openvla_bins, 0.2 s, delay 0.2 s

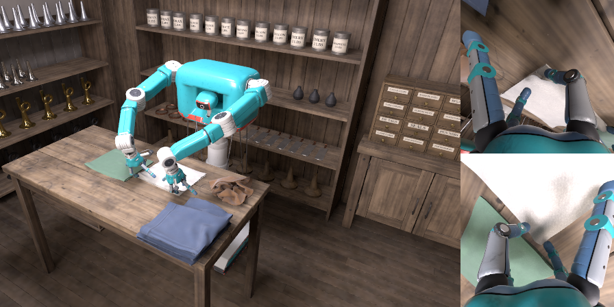R -448 90 1689, 14 67 73, -52 68 -52, 35, tips 0 -24 123, 97 0 108, 0 24 123, -92 0 112. L -233 160 1575, 16 67 72, -51 68 -52, 35, tips 0 24 123, 92 0 112, 0 -24 123, -96 0 108. Base. Camera 1774, 3 -86 -50

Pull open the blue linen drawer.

128 123 124 126 128 128 71 128 128 128 128 128 128 128 128 128 128 128 128 128 123 125 126 127 130 71 128 128 128 129 128 127 128 128 128 128 128 128 128 128 128
